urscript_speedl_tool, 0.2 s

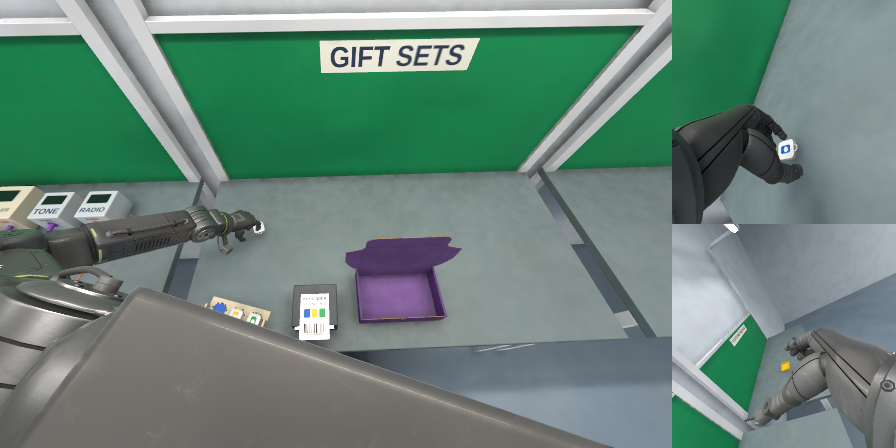R 546 138 123, 32 37 87, 94 -2 -34, 81, tips 13 -10 103, 18 89 104, 3 90 105, -11 90 102, -24 88 86. L -271 674 393, -9 99 7, -67 -1 -74, 25, tips 12 -13 104, 13 -65 105, 5 -37 62, -8 -34 56, -18 -33 50. Base. Head 17 57. Camera 744, 0 84 54, 100 0 0

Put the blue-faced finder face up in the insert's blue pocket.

speedl(in_tool([0.000, -0.001, 0.002, 0.00, 0.00, 0.00]), a=5) # right
rq_move(0) # right
set_thumb([0.000, 0.000, 0.000]) # right
set_index([0.000, 0.000, 0.000]) # right
set_middle([0.000, 0.000, 0.000]) # right
set_ring([0.000, 0.000, 0.000]) # right
set_little([0.000, 0.000, 0.000]) # right
speedl(in_tool([-0.070, -0.063, 0.023, 0.11, -0.16, 0.72]), a=5) # left
rq_move(174) # left
set_thumb([0.000, 0.000, 0.000]) # left
set_index([0.000, 0.000, 0.000]) # left
set_middle([0.000, 0.000, 0.000]) # left
set_ring([0.000, 0.000, 0.000]) # left
set_little([0.000, 0.000, 0.000]) # left
set_base([0.000, 0.000, 0.00])
set_head([0.00, 0.00])
